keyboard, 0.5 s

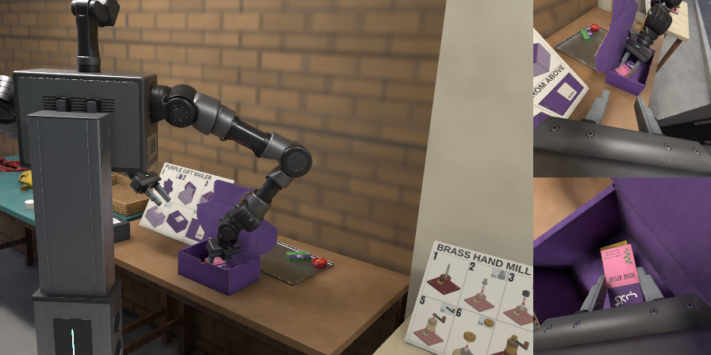R -139 746 1610, -25 86 44, 87 0 50, 51. L -356 561 1732, 72 61 -33, -41 0 -91, 45. Base. Camera 787, 1 25 97, 100 -5 0

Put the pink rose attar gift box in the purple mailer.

R> f1 z14
